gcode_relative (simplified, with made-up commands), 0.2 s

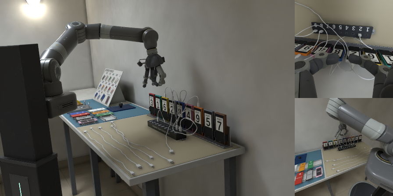R 588 -306 254, -4 -17 -99, 58 80 -16, 19, tips 0 -22 158, 30 124 157, 0 20 160, -30 124 157. Base. Camera -991 -1082 537, 86 47 -19, 46 -88 -7

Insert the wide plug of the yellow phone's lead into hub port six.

G91 G1 X-50.4 Y-29.8 Z-11.8 A0.1 B0.7 C0.8 S18.7
